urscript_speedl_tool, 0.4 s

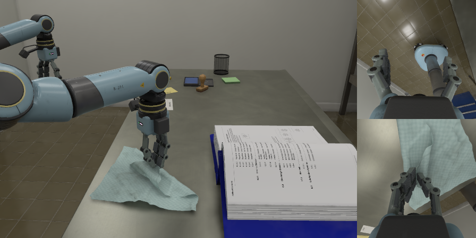R -63 436 708, 0 100 0, -79 0 -61, 2. L -515 386 1249, 0 100 0, 76 0 -65, 104. Camera 478, 0 40 92, 100 0 0

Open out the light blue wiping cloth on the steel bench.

speedl(in_tool([-0.017, -0.164, -0.059, 0.40, -0.01, -0.11]), a=5) # right
rq_move(254) # right
speedl(in_tool([0.000, 0.000, 0.000, 0.00, 0.00, 0.00]), a=5) # left
rq_move(0) # left
